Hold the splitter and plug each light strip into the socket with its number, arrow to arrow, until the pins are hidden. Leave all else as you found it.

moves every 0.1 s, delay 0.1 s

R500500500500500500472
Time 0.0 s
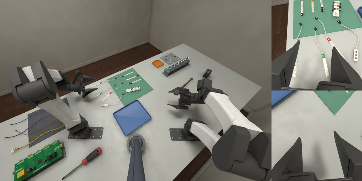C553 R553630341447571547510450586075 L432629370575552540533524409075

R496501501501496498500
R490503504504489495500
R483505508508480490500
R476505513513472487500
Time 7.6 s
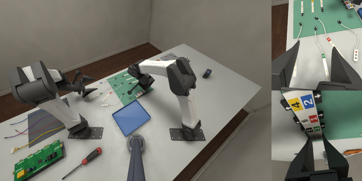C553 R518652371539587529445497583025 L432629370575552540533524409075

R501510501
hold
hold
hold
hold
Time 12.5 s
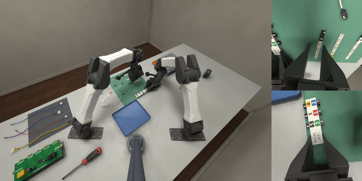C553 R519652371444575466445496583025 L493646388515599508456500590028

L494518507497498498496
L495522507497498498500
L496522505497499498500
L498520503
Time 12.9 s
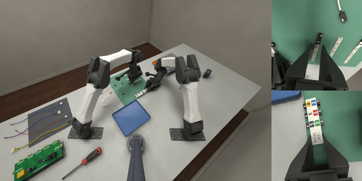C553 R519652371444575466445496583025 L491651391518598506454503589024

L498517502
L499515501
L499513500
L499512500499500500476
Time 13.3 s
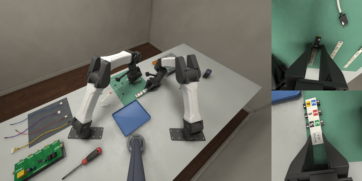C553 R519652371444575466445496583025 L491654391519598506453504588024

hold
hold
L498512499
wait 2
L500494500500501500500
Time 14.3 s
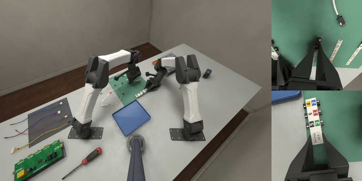C553 R519652371444575466445496584025 L489648384519598502470504595010

L513482447503539497500
L523492448502541498500
L530500453500541499500
L538509460500540500500
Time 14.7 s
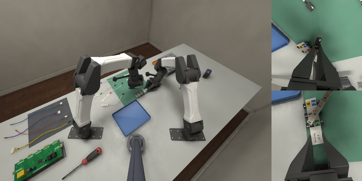C553 R518652371444575466445496583025 L495643366520598495516502599009

L543514466499538501500
L549518471498536501500
L553519477498534501500
L547518485499529500500
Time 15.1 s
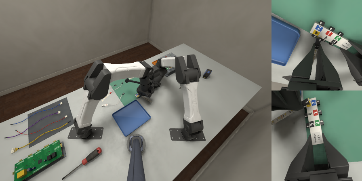C553 R519652371443575466445496584025 L513648354515598486562502578009

L536516494499522500500
L518513501499513500500
L502510507
L496507505
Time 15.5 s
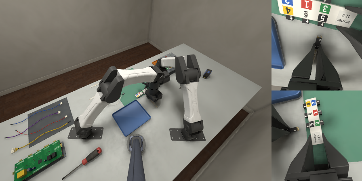C553 R519652371443575466445496584025 L524653353512598483580501560009

L496506502
hold
hold
L495501502499499499500
L493496504499499498500
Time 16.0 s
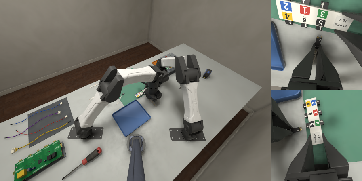C553 R518652371443575466445496584025 L524653355512598483580501560009

L492495505499499498500
L495494504
hold
L499494502
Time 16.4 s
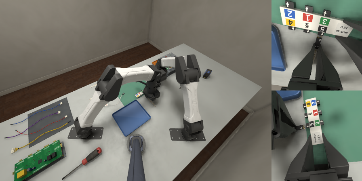C553 R518652371443575466445496584025 L521653356513597481579501561009

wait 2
L501492500
L502491500501499499500
L502490501
L502490502502500498500
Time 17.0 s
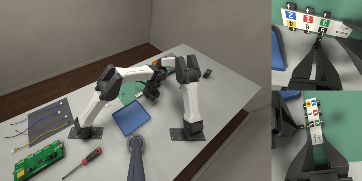C553 R518652371443575466445496584025 L521653356512597481579502561009

hold
hold
R503507495499499498500 L491498510503499503500
R507507492498498496500 L480501519506498507500
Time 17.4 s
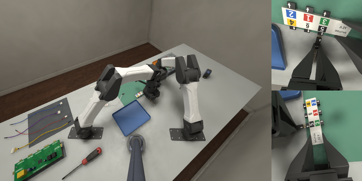C553 R518652371443575466445496584025 L521652356513597482579501562009

R517514482494495490500 L469501528509496512500
R526522470490492485500 L456500538512494516500
R532525463488490482500 L446499544515492520500
R537527458486488480500 L439499549517491523500
R538528456485488479500 L437499549
L438498549
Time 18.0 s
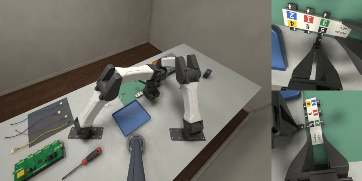C553 R519652371444576466445497583025 L519653357511598483579502562009

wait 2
R525518470490492487500 L461498531511494515500
R513511483495496493500 L482498514506497507500
R506507491497498497500 L495499504503499502500
R501504497500499499500 L504499497500501499500
R501506498 L505499496500501499500
R503507499
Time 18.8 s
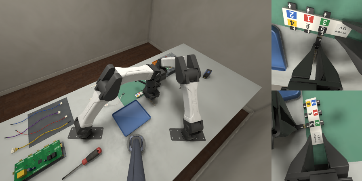C553 R518652371444576467446497584025 L521653356513597481579501561009

L502499500
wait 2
L501498501502501500500
L501496500503502500500
hold
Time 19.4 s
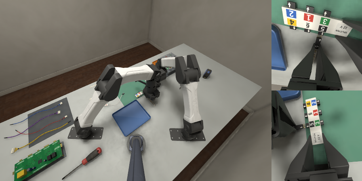C553 R518652371444576467445496584025 L521652356513598482580501560009

hold
hold
L499496504502500500500
L497495506503499500500
L499495504
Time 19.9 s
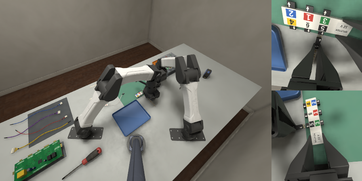C553 R518652371444576467445496584025 L521653356512598482580501560009

L499495503
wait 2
R504507496499499498500 L490498510503498502500
R507508491497498496500 L479500518504496506500
R518515479493495490500 L467500528506494510500
R531522467488491484500 L455500538509492514500
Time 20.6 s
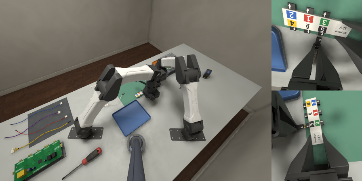C553 R519652371444576467446497584025 L520653357511598483579502561009

R538525458485489481500 L446499545511491517500
R543527452483487478500 L438498549512490520500
R544527451482487478500 L436497549513489520500
hold
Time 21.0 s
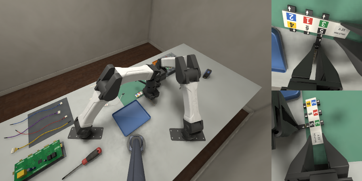C553 R519653371445576466445498584025 L519653358510598484579502561009

L438498546512490520500
L439498545
hold
hold
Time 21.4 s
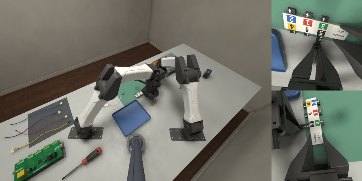C553 R519653371445576466445498584025 L519653359511598483579502562009

R528519466488491485500 L460498531509494514500
R514512481494495492500 L480499516505497508500
R505507493498498497500 L495499504502500503500
R498504503502500500500 L506498494499502499500
R497504506503500501500 L508499491498502498500
R499504508504501501500 L508499491
R499504508
L506499493
hold
hold
R500506503502500499500 L503499496499501499500
R503508500500500498500 L500499499500500500510
R504509500 L500499500
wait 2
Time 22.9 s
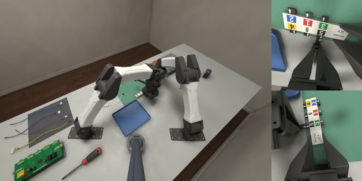C553 R518652371444576467446496584025 L520653357513597482579501561009

hold
hold
L500497500
L495488504500499499500
L487478509502497498500
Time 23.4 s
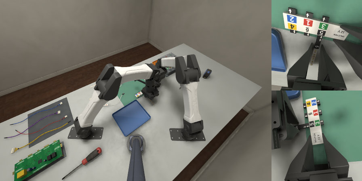C553 R518652371444576467446496584025 L519652358513597481579502561019

L473476516504489498500
L458480521505479498509
L450488527506470498500
L450495533507464498500
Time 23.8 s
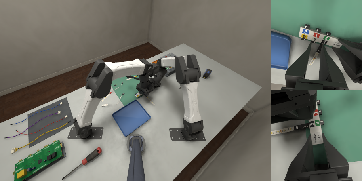C553 R518652371444576467446496584025 L508646364517598488566498575028

L459504538506461498500
L467510545505458497500
L480507554506457494500
L492504561507458493500
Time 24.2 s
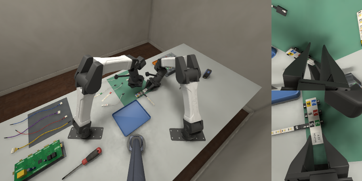C553 R518652371444576467446496584025 L493648382523597509511488599028

L505503564506460493500
L513504560505464493500
L515504549503472494500
L513504536502480496500
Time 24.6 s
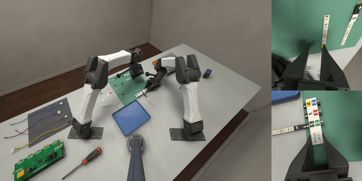C553 R518652371444576467446496584025 L497648405525593528463482591028

L509507522501488498500
L504510511500494500500
L500509504499497501500
hold
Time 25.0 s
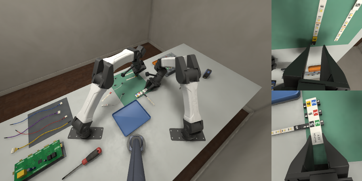C553 R518652371444576467446496584025 L500649411524592532453482587028

hold
L498505500
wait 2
L502504498500500500500
L506504496501500499492
L505507496
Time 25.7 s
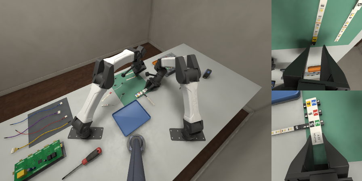C553 R518652371444576467446496584025 L501650411525591532454482587026

L504504497
L504500500
L503502501501500499500
L503504501
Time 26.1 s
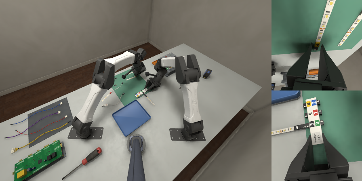C553 R518652371444576467446496584025 L502653410524592532453482587020

L503505501501500500480
L502505501
L502506500
hold
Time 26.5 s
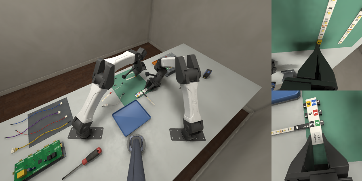C553 R518652371444576467446496584025 L502652410525591533453481586000

L499507499
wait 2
L500502499499500500528
L500497500
L500496499
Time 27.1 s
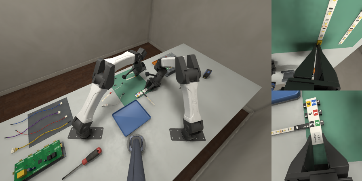C553 R518652371444576467446496584025 L502652410525591533453482587026

L501496499
L501498499
L500497501
hold
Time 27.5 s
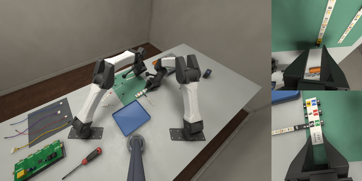C553 R518652371444576467446496584025 L502650410524591532453482587028

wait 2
L500502499
hold
L499503500
L497507502498499500500
L495512504498498500492
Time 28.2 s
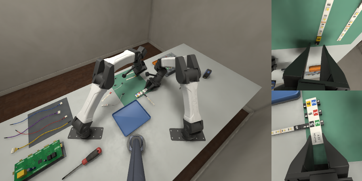C553 R518652371444576467446496584025 L502649410525591533453482586028

L494517504498498500500
L494519501498498501500
L495519499
L496517498497499501500
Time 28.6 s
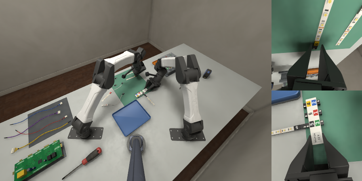C553 R518652371444576467446496584025 L501653411524591532452482586020

L497517498
L497518498498499501480
hold
hold
hold
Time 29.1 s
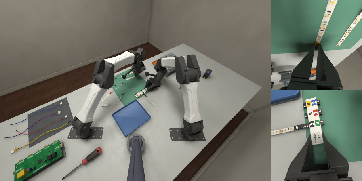C553 R518652371444576467446496584025 L501653411524591533452482586009

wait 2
L501497496499499500500
L504478491501497500500
L497473478500485500500
L493472465500472499500
L490474453500463498500
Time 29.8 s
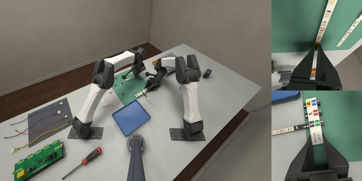C553 R518652371444576467446496584025 L501651407521592533446483582009

L492477449501461497500
L495483446501460498500
L499490445499459498500
L503494444498460499500
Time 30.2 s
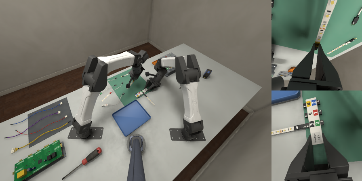C553 R518652371444576467446496584025 L497643385502593538409486539009

L505497442498461499500
L510501444499463500500
L515506448499464500500
L522509454500465499500
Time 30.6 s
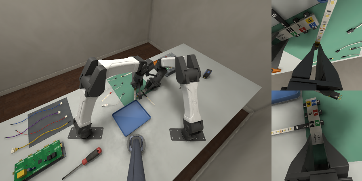C553 R518652371444576467446496584025 L501644363485594531401488488009

L526514458499465499500
L527519467499470499500
L524521476499475500500
L512519489500485501500
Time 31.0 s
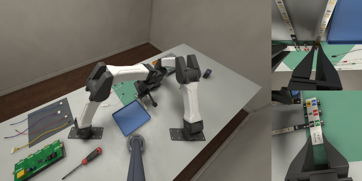C553 R518652371444576467446496584025 L511649348476595522415491448009

L501516501500493501500
L497510503
hold
hold
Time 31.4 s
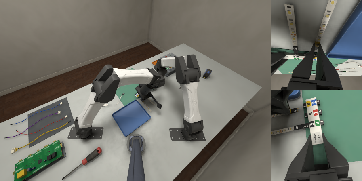C553 R518652371444576467446496584025 L512653348474595520421491440009

L494501503500500501500
L493497506502499500500
L492496507502499501500
L493495506
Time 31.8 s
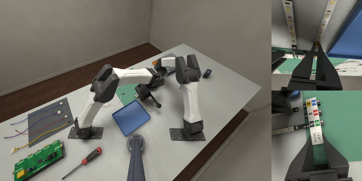C553 R518652371444576467446496584025 L511653349474594520421491439009

L495494505
hold
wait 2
L498493503
L499492503502501499500
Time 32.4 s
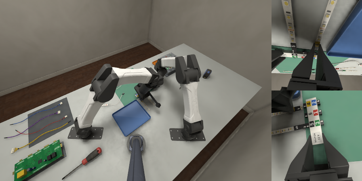C553 R518652371444576467446496584025 L510652349473594520422490439009

L500491502
L501492501503501500500
L500494502502501500500
L500494502
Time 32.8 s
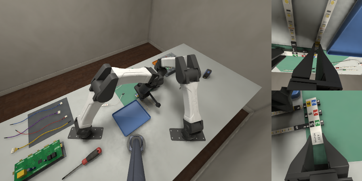C553 R518652371444576467446496584025 L510652349473594521421491439009

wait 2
R505509496500499497500 L493497509503500502500
R509512493499497495500 L484499519506499504500
R520525483497493489500 L474498528509499507500
R532538474495488482500 L464497538512498511500
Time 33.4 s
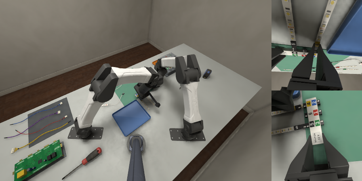C553 R519652371444576467446496584025 L509652351473594522421491440009

R540545467494485478500 L457495544514497514500
R546550462492482476500 L452493550517496516500
R547550461492482475500 L452492549
L453492548517495516500
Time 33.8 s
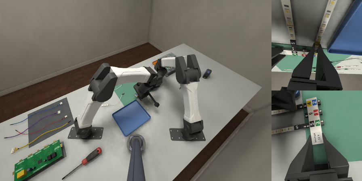C553 R519653371445577467445497584025 L508652352473594523420491441009

R547549460
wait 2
R531535473495488483500 L472494529511497511500
R515522486497494491500 L488496513506498505500
R506513496500498496500 L499498501501499501500
R499506505502501500500 L507499491498501498500
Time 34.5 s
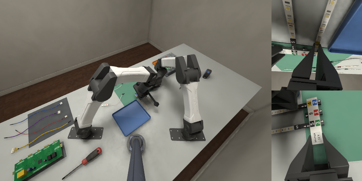C553 R518652371444576467446496584025 L508652352473594522421491440009

R498506508503501501500 L509499489497502498500
R498506509503502501500 L509500490497501498500
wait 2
R500507504501501499500 L504499496499501499500
R502508501501500498500 L501499499500500500510
R502508501501500498500 L501499499
hold
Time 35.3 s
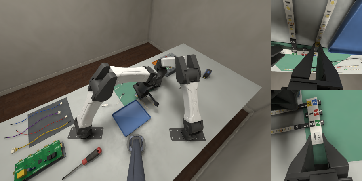C553 R518652371443576467446496584025 L509652351474594522420491440019

hold
L502497499
R502508501 L502486501499501499500
L501475504499503498500
L493473515496511497500
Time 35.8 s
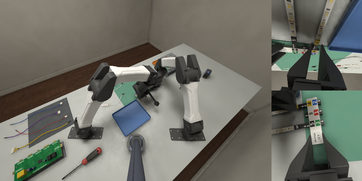C553 R518652371443576467446496584025 L509649352474594521420491441019

L482478528493520498509
L474489537491527499500
R502507501 L472499540491531499500
R499504500500498499500 L473505542491533499500
